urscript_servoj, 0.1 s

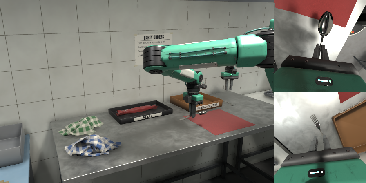R joints 86 39 -108 69 95 -70 -128, 703 -325 118, -1 0 -100, 37 93 0, 20. L joints 83 47 -110 114 75 -69 -21, 486 210 97, 0 -1 -100, -100 3 0, 7. Torso joints 781. Base. Camera -411 1031 567, 85 -46 -27, -48 -88 -3
servoj([1.5011, 0.6729, -1.8821, 1.2092, 1.6534, -1.2286, -2.2364]) # right
rq_move(209) # right
servoj([1.4531, 0.8232, -1.9216, 1.9979, 1.3029, -1.2044, -0.3602]) # left
rq_move(238) # left
set_torso([0.781])
set_base([0.000, 0.000, 0.0000])

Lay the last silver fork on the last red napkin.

servoj([1.4426, 0.6223, -1.8664, 1.0942, 1.6558, -1.1974, -2.4303]) # right
servoj([1.4455, 0.8037, -1.9414, 2.0203, 1.2763, -1.1923, -0.3032]) # left
rq_move(239) # left
set_base([0.000, 0.000, -0.0001])
